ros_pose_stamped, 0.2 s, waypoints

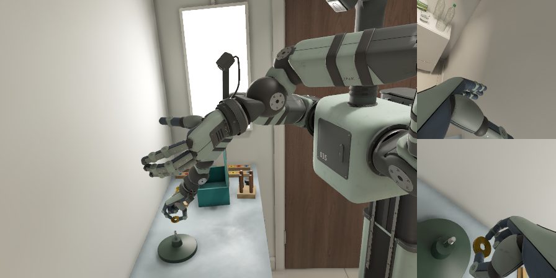R 553 -275 89, 4 9 -100, 86 -51 -1, 16, tips 14 19 91, 15 58 92, 5 37 56, -8 35 50. L 572 185 555, 90 -42 -11, -35 -85 39, 81, tips 13 10 103, 18 -89 104, 3 -89 105, -11 -90 102. Base. Camera 569 666 720, -16 -93 -34, -98 20 -8
right_pose: {position: {x: 0.5531, y: -0.2749, z: 0.0893}, orientation: {x: -0.868, y: -0.495, z: -0.041, w: 0.027}}
right_gripper: {position: 0.0161}
right_thumb: {thumb_x: 0.0140, thumb_y: 0.0187, thumb_z: 0.0910}
right_index: {index_x: 0.0146, index_y: 0.0579, index_z: 0.0917}
right_middle: {middle_x: 0.0050, middle_y: 0.0368, middle_z: 0.0561}
right_ring: {ring_x: -0.0084, ring_y: 0.0347, ring_z: 0.0496}
left_pose: {position: {x: 0.5720, y: 0.1854, z: 0.5548}, orientation: {x: 0.743, y: -0.011, z: 0.612, w: 0.270}}
left_gripper: {position: 0.0806}
left_thumb: {thumb_x: 0.0126, thumb_y: 0.0103, thumb_z: 0.1033}
left_index: {index_x: 0.0178, index_y: -0.0890, index_z: 0.1043}
left_middle: {middle_x: 0.0034, middle_y: -0.0895, middle_z: 0.1053}
left_ring: {ring_x: -0.0106, ring_y: -0.0901, ring_z: 0.1021}
base: {forward: 0.0000, left: 0.0000, turn_left: 0.000}

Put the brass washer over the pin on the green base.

right_pose: {position: {x: 0.5479, y: -0.2542, z: 0.0877}, orientation: {x: -0.865, y: -0.500, z: -0.042, w: 0.026}}
right_gripper: {position: 0.0014}
right_thumb: {thumb_x: 0.0136, thumb_y: 0.0206, thumb_z: 0.0892}
right_index: {index_x: 0.0151, index_y: 0.0540, index_z: 0.0904}
right_middle: {middle_x: 0.0049, middle_y: 0.0367, middle_z: 0.0565}
right_ring: {ring_x: -0.0084, ring_y: 0.0348, ring_z: 0.0495}
left_pose: {position: {x: 0.5721, y: 0.1856, z: 0.5546}, orientation: {x: 0.744, y: -0.011, z: 0.611, w: 0.270}}
